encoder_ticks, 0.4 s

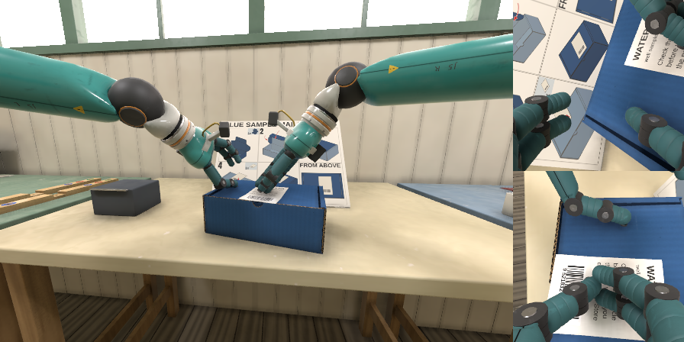R joints 96 50 -66 93 -83 55 -111, 558 26 904, 12 61 -78, 98 -17 1, 0, tips 0 -6 145, 12 3 146, -12 4 145. L joints 89 70 -70 113 -137 38 -98, 621 108 921, 69 -46 -56, -68 -13 -72, 49, tips 0 33 145, 12 -33 147, -12 -33 147. Torso joints 412. Base. Camera 191 9 999, 98 9 -17, 9 -100 0
3146,2616,1295,3101,1102,2672,785,0,0,-6,145,12,3,146,-12,4,145,3059,2849,1247,3337,486,2475,938,49,0,33,145,12,-33,147,-12,-33,147,412,0,0,2048

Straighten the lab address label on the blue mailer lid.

3150,2640,1296,3166,1089,2675,839,0,0,-5,145,12,2,146,-12,3,145,3096,2896,1247,3351,566,2472,894,66,0,47,145,12,-36,147,-12,-36,147,412,0,0,2048
